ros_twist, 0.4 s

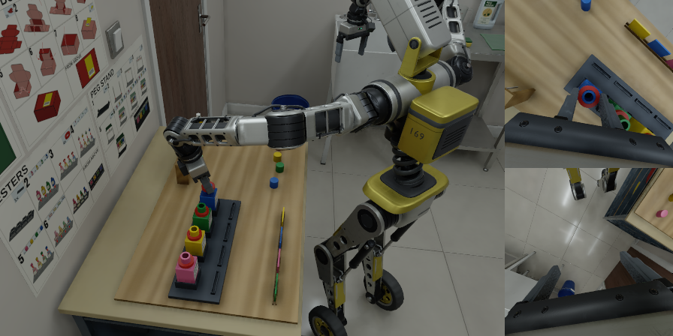R 389 -109 295, 0 0 -100, 0 100 0, 110. L 221 597 128, -8 -30 -95, -97 26 0, 37. Base. Camera -541 986 899, 62 -45 -64, -57 -82 2

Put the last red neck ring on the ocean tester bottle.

right_twist: {linear: {x: 0.000, y: 0.000, z: 0.000}, angular: {x: 0.00, y: 0.00, z: 0.00}}
right_gripper: {position: 0.110}
left_twist: {linear: {x: 0.000, y: 0.000, z: -0.025}, angular: {x: 0.00, y: 0.00, z: 0.00}}
left_gripper: {position: 0.027}
cmd_vel: {linear: {x: 0.000, y: 0.000}, angular: {z: 0.000}}
